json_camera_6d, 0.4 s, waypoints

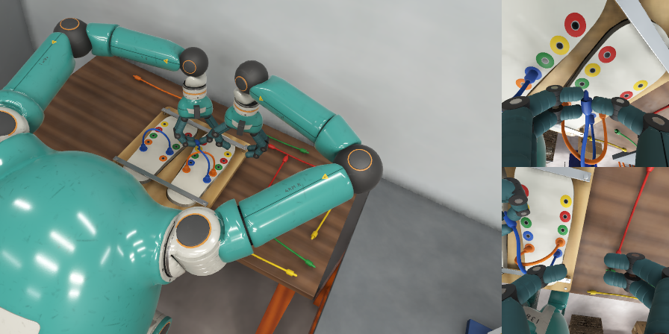R -33 -40 1120, -15 64 75, 97 24 -2, 40, tips 0 -29 130, 12 28 130, -12 28 130. L -149 -62 1210, -4 83 56, 97 -9 21, 8, tips 0 15 130, 12 -10 131, -12 -10 131. Base. Camera 1752, 15 -63 -76
{"right": {"position": [-0.033, -0.040, 1.120], "rotation": [0.189, -0.727, 0.660, 0.971, 0.238, -0.016], "gripper": 0.040, "thumb": [0.000, -0.029, 0.130], "index": [0.012, 0.028, 0.130], "middle": [-0.012, 0.028, 0.130]}, "left": {"position": [-0.149, -0.062, 1.210], "rotation": [-0.225, -0.551, 0.803, 0.974, -0.094, 0.208], "gripper": 0.008, "thumb": [0.000, 0.015, 0.130], "index": [0.012, -0.010, 0.131], "middle": [-0.012, -0.010, 0.131]}, "base": [0.000, 0.000, 0.000]}

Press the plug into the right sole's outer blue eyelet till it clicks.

{"right": {"position": [-0.033, -0.040, 1.120], "rotation": [0.184, -0.729, 0.659, 0.972, 0.234, -0.013], "gripper": 0.042, "thumb": [0.000, -0.030, 0.130], "index": [0.012, 0.029, 0.130], "middle": [-0.012, 0.029, 0.130]}, "left": {"position": [-0.151, -0.075, 1.210], "rotation": [-0.227, -0.552, 0.802, 0.973, -0.096, 0.210], "gripper": 0.028, "thumb": [0.000, 0.026, 0.130], "index": [0.012, -0.023, 0.131], "middle": [-0.012, -0.024, 0.131]}, "base": [0.001, -0.001, 0.000]}
